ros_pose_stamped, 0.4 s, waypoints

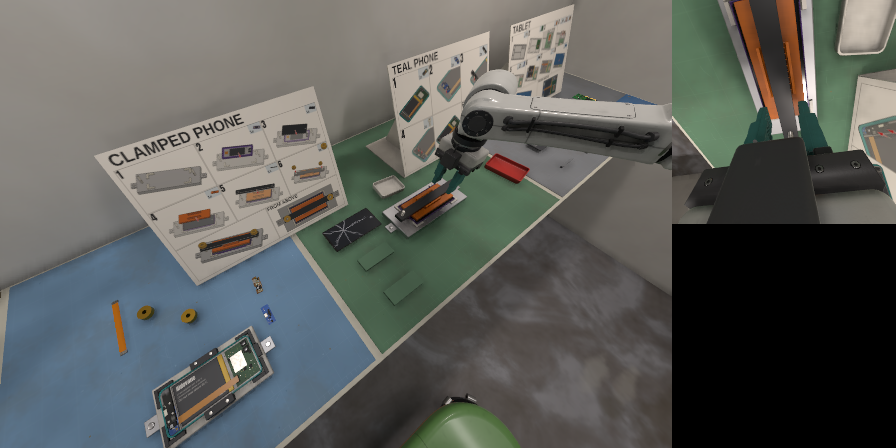R 700 -338 69, 0 0 -100, 100 1 0, 36. Base. Head -35 55. Camera 501 154 516, 47 -33 -82, -57 -82 0
pose: {position: {x: 0.7000, y: -0.3375, z: 0.0689}, orientation: {x: 0.705, y: 0.710, z: -0.001, w: 0.002}}
gripper: {position: 0.0362}
base: {forward: 0.0000, left: 0.0000, turn_left: 0.000}
head: {pan: -0.611, tilt: 0.961}

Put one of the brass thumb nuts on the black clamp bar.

pose: {position: {x: 0.7111, y: -0.2465, z: 0.1069}, orientation: {x: 0.708, y: 0.706, z: -0.001, w: 0.000}}
gripper: {position: 0.0482}
base: {forward: -0.0001, left: -0.0004, turn_left: 0.000}
